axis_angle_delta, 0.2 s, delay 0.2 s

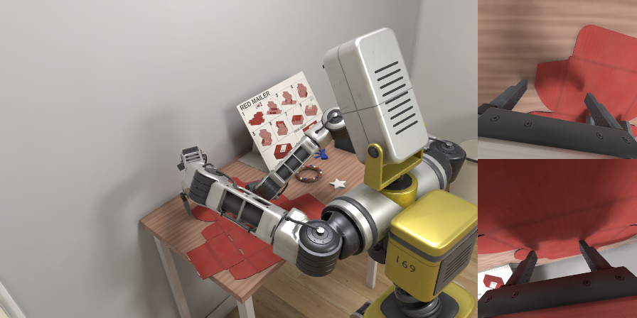R 540 75 23, 73 -7 -68, 9 100 0, 81. L 613 207 38, 6 -6 -100, -9 -99 5, 110. Base. Camera -343 607 843, 73 -43 -53, -57 -81 -12

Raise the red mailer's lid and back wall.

right position: 0.0 -0.1 -2.1; rotation: 0.79 -0.27 -0.56 0.3
left position: 0.1 -0.1 -1.1; rotation: 0.00 -0.08 -1.00 0.5
